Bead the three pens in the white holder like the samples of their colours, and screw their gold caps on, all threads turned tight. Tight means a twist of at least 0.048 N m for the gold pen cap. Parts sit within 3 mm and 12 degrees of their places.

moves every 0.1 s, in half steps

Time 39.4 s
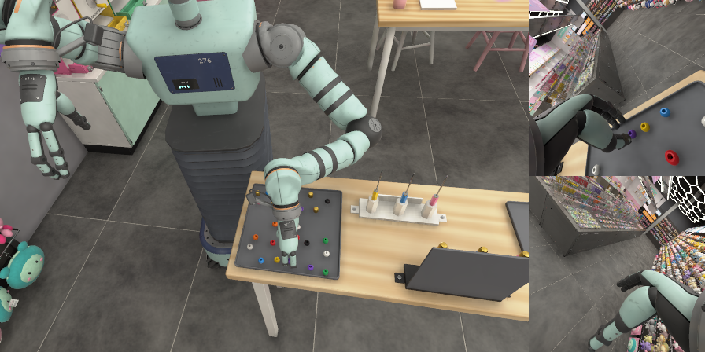C551 R418588340500600500499500400081t513490603i518589604m503590605e357561404 L496692341500600500486500599018t512476605i520445605m505446605e549660413

L501530502500510500500t500496500i500503500m500503500
L499520503500506500500t500494500i500505500m500505500
L499510503i500505500
Lt500495500i500506500m500505500
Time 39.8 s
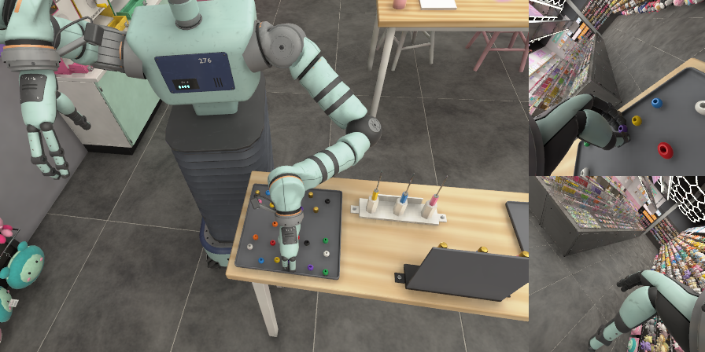C551 R418588340500600500499500400081t513490603i518589604m503590605e357561404 L496697341500600500491500600010t512472605i520449606m505449605e549661415

Lt500498500i500506500m500505500
Lt500497499i499502499m500501499
hold
Li499500499m500499499
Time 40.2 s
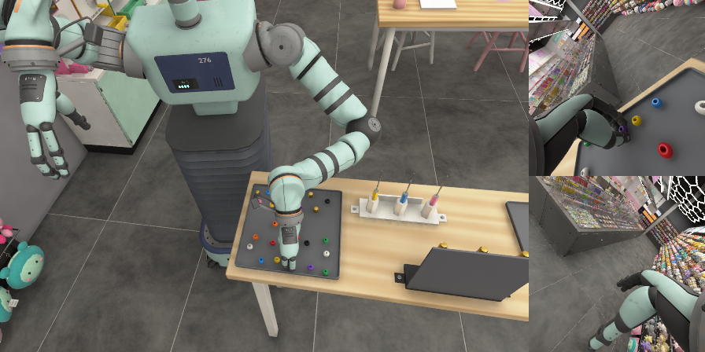C551 R418588340500600500499500400081t513490603i518589604m503590605e357561404 L496697341500600500491500600008t512472605i520451606m505451605e549661415

L498496501m500499500
L501488502
L505470502
L513454505
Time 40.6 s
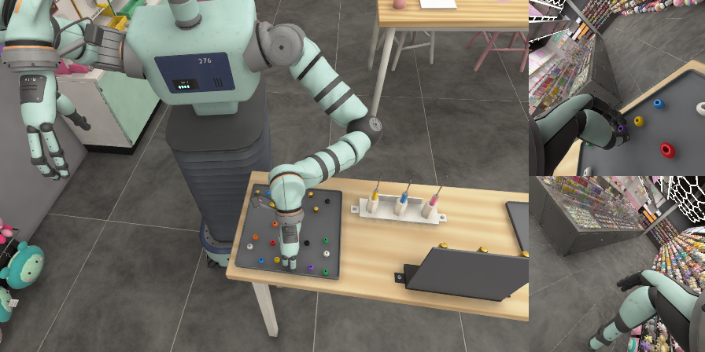C551 R418589340500600500499500400081t513490603i518589604m503590605e357561404 L497694341500600500491500600009t512472605i520450606m505450605e550660414

L533438509
L553428513500498500500
L564428518
L571430524500498500500
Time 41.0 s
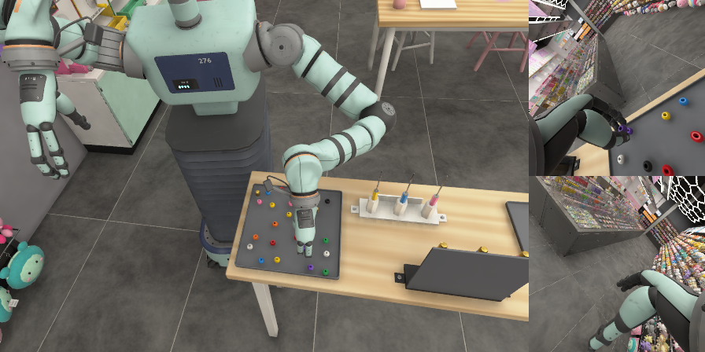C551 R418588340500600500499500400081t513490603i518589604m503590605e357561404 L507681343500600500490500600009t512471605i520450606m505450605e559651417

L573432528502496499500
L573434532502496499500
L573438538500496500500
L573440543
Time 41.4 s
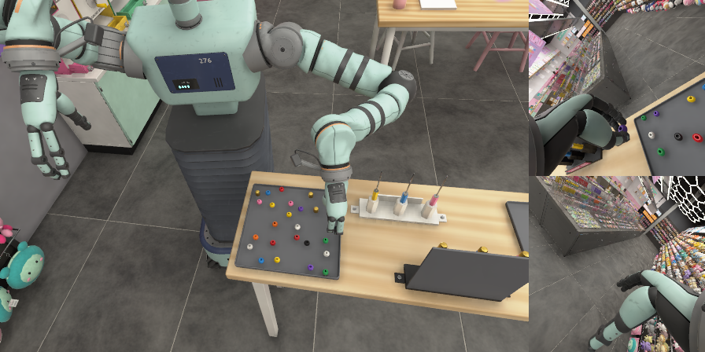C551 R418588340500600500499500400081t513490603i518589604m503590605e357561404 L522668349500600500488500599009t512471605i520450606m505450605e570636429

L571442546502496499500e533434571
L569444552e523442571
L565446558499498498500e515462579
L560450562499496498500e509496575
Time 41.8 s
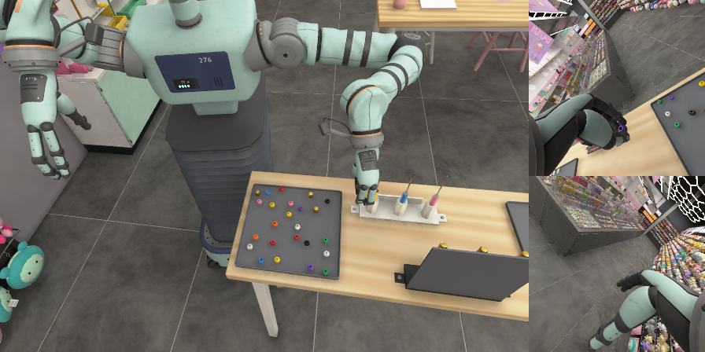C551 R418588340500600500499500400081t513490603i518589604m503590605e356561404 L539655361500600499486501599009t512471605i520450606m505450605e576624446

L558458567e503526572
L557468568e498538565
L544480556502498499500e494532549
L530492541
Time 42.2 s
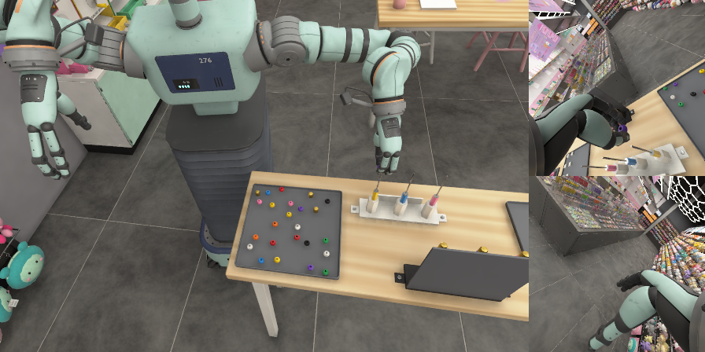C551 R418589340500600500499500400081t513490603i518589604m503590605e357562404 L551648374500600499484501599009t512471605i520450606m505450605e575631460

L516496524
hold
hold
hold
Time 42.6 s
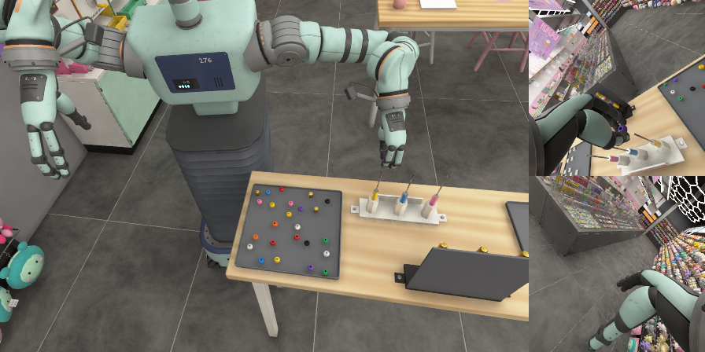C551 R418588340500600500499500400081t513490603i518589604m503590605e357561404 L553648377500600500484500599009t512471605i520450606m505450605e575633463

hold
hold
hold
hold
hold
hold
L496496502
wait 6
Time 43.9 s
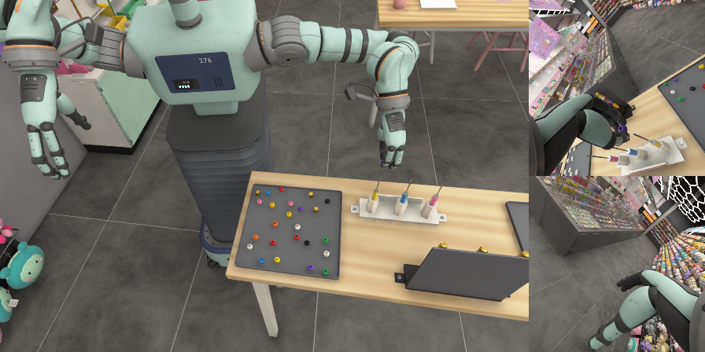C551 R418588340500600500499500400081t513490603i518589604m503590605e357561404 L553648376500600500484500599009t512471605i520450606m505450605e575633463

L498512501
L498528501
L496528502
L497518504
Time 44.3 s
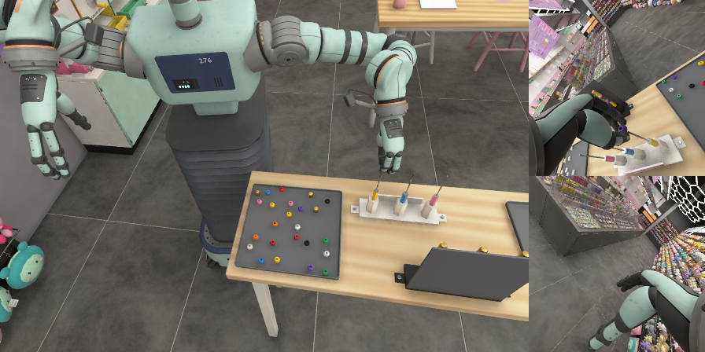C551 R418588340500600500499500400081t513490603i518589604m503590605e357561404 L553653376500600500484500599009t512471605i520450606m505450605e574636464

L499514503
L499514503
L498524501
L496538502
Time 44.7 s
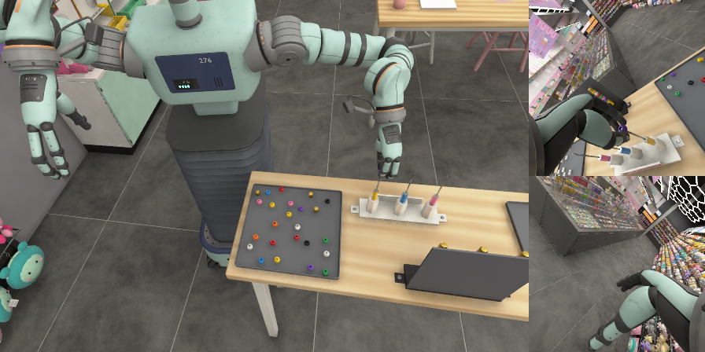C551 R418588340500600500499500400081t513490603i518589604m503590605e357561404 L553658376500600500484500599009t512471605i520450606m505450605e573639465

L499540503e488532503
L499538503e486536504
L499536503
L499532503
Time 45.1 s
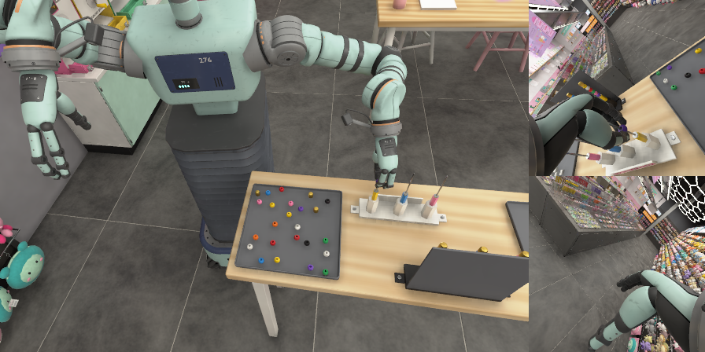C551 R418588340500600500499500400081t513490603i518589604m503590605e357561404 L553667376500600500484500599009t512471605i520450606m505450605e571646467

L496528502
L496524502t501498500i500501500
L499514503t500499500
L499506503t500501500i500499500m500499500
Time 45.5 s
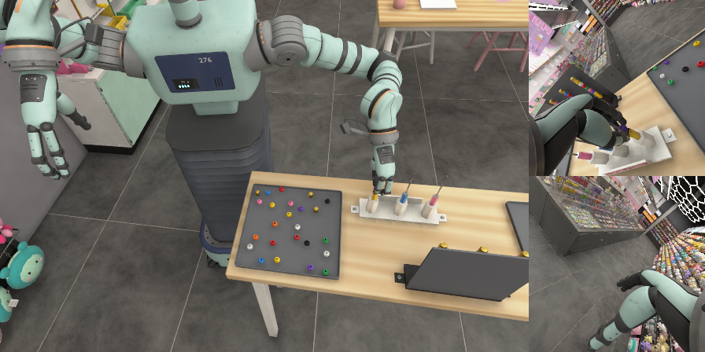C551 R418588340500600500499500400081t513490603i518589604m503590605e357561404 L553673376500600500484500599009t512471605i520450606m505450605e569650468

Lt500502500i500499500m500498500
Lt500502500i500498500m500497500
Lt500503500i500497500m500497500
Lt500503500i500496500
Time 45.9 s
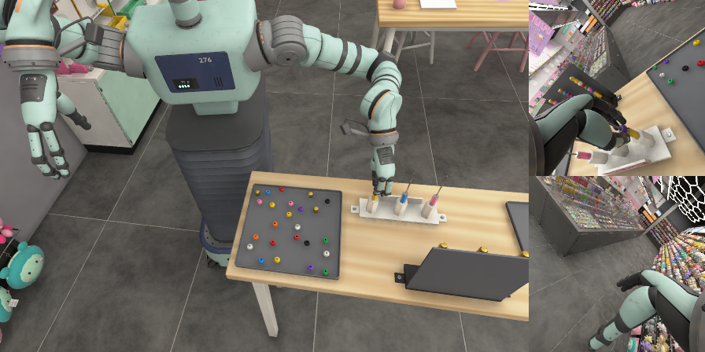C551 R418588340500600500499500400081t513490603i518589604m503590605e357561404 L553673376500600500484500599013t512474605i520448606m505447605e569650468

hold
L498492501t501501500i500499500m500499500
L498472501
L499446503
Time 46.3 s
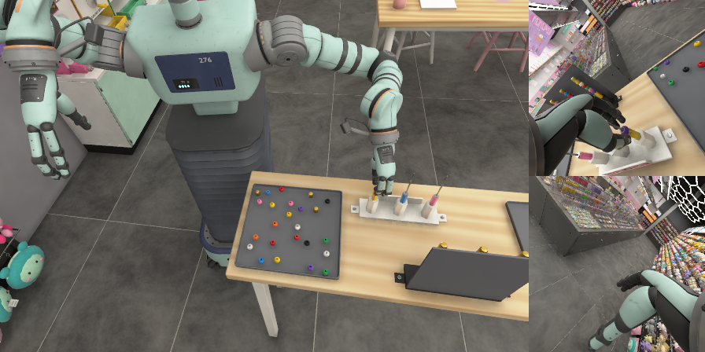C551 R418588340500600500499500400081t513490603i518589604m503590605e357561404 L553672376500600500484500599017t512476605i520445606m505446605e570649467

L497420504e522446481
L494404501e524436475
L472412493500506500500e521434466
L447436487500516500500
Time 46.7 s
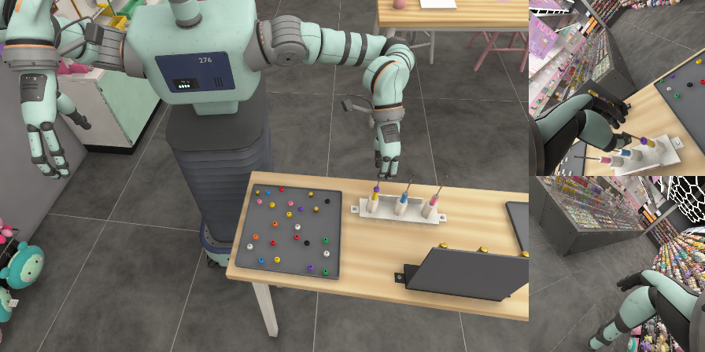C551 R418588340500600500499500400081t513490603i518589604m503590605e357561404 L550653376500600500486500599017t513476605i520446606m505446605e574636462

L426482484500522500500
L413526484500528500500
L410550492500532500500e498512463
L410558501498534501500e494530468
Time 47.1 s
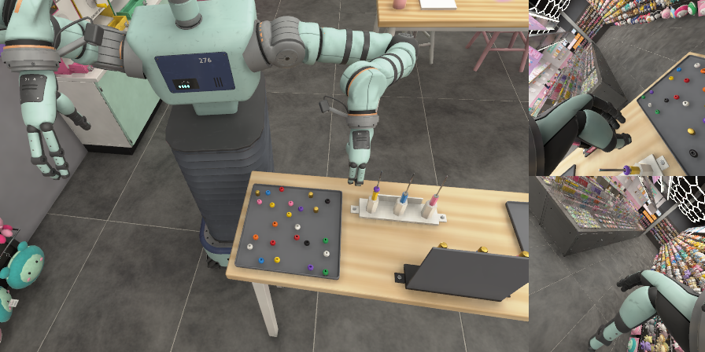C551 R418588340500600500499500400081t513490603i518589604m503590605e357561404 L533656372501600500506500600017t513476605i520446606m505446605e575631454

L411560509499536503500e489544472
L413560517501536502500e485552474
L414562525500536500500
L418564532498534501500
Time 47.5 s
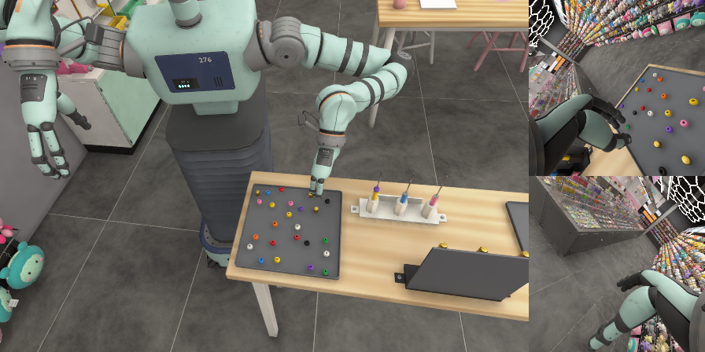C551 R418588340500600500499500400081t513490603i518589604m503590605e357561404 L515670375501600500532499595017t513476605i520446606m505446605e573641449

L424564536499530503500
L433562536501524502500e469576504
L452552529501516502500e466574512
L472538520500510500500e474550515
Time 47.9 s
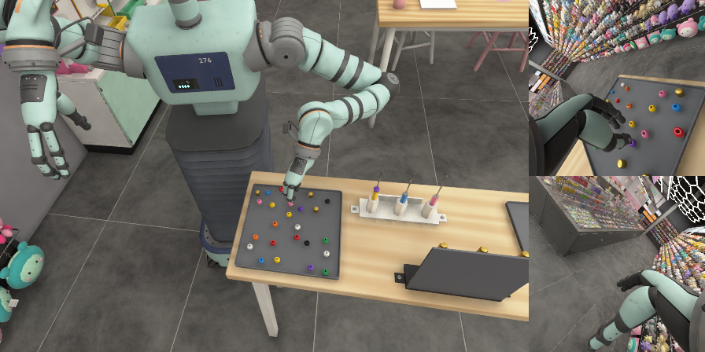C551 R418588340500600500499500400081t513490603i518589604m503590605e357561404 L501684382500600500548500588017t513476605i520446606m505446605e566656450

L485520511
hold
hold
hold
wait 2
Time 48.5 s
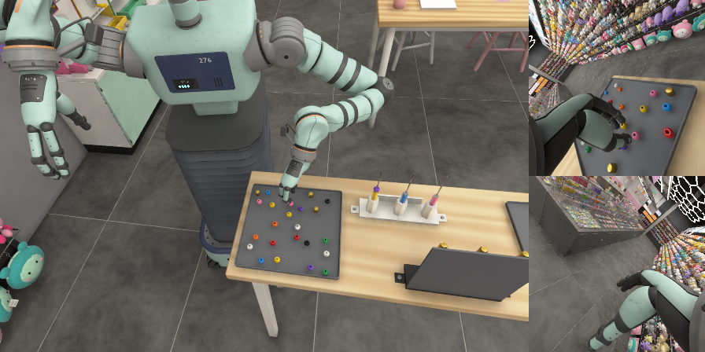C551 R418588340500600500499500400081t513490603i518589604m503590605e357561404 L499687384500600500550500587017t513476605i520446606m505446605e565659451

L501498502
hold
L501496502
hold
